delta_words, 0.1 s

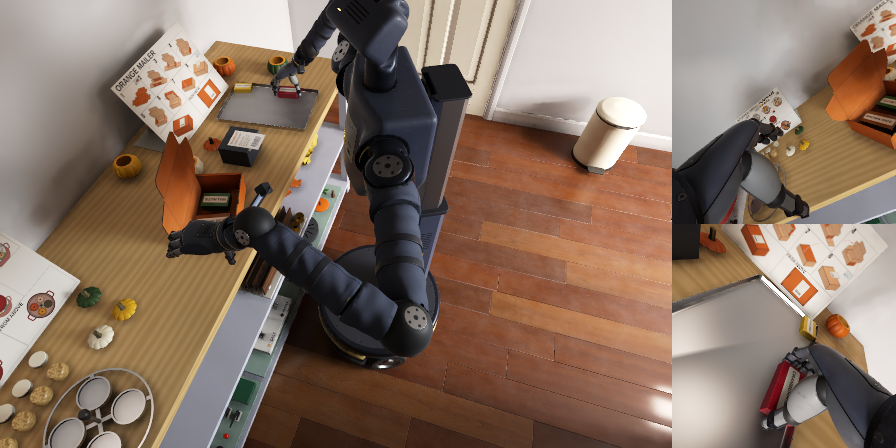R -231 1080 1446, 0 100 0, -99 0 14, 82, tips 15 -1 126, 21 96 126, 4 96 126, -13 94 122, -27 96 107. L -305 764 489, -25 97 7, 93 26 -26, 96, tips 15 12 123, 21 -106 124, 4 -107 125, -12 -107 122, -28 -104 102. Base. Camera 1951, -3 81 59, 100 3 0

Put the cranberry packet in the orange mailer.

R right 0 close 22t501523499i499487500m500493499r500497500l500498501 L right 0t500500500i500500500m500500500l500500500 B500500500
